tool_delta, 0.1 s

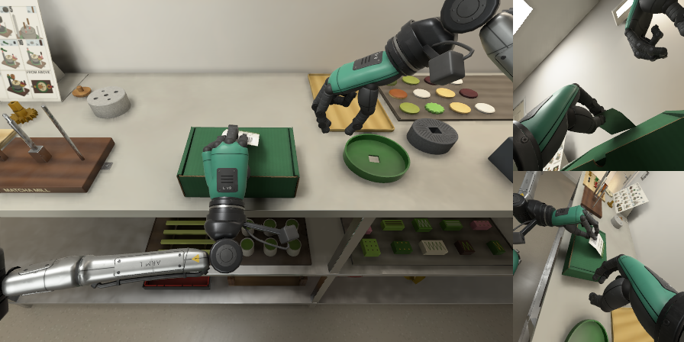R 151 282 364, 3 100 5, -93 1 37, 26, tips 15 27 124, 24 67 126, 7 68 125, -10 40 66, -22 39 59. L -34 323 374, 0 25 97, 1 97 -25, 0, tips 15 -40 124, 24 -49 125, 6 -52 125, -10 -43 56, -22 -42 51. Base. Head 0 41. Camera 1303, 0 74 67, 100 0 0

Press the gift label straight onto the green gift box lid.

R495553507503498495499t500500500m500500500r500500499l500500500 L500518495494500500500t505480492i498505498m499507497r500500500l500500500 B500500500
